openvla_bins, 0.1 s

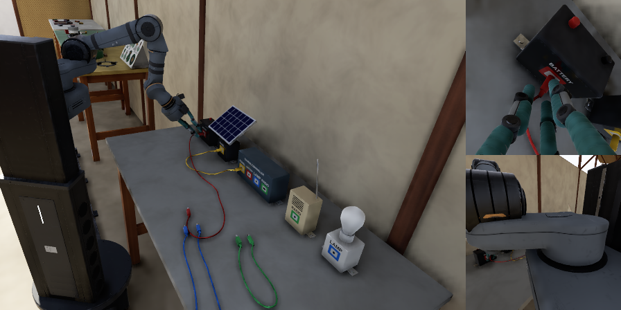R -172 -110 1482, 52 57 64, 74 -68 0, 24. Base. Camera 690, 7 -87 -48

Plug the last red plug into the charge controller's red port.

123 122 121 128 128 128 49 128 128 128
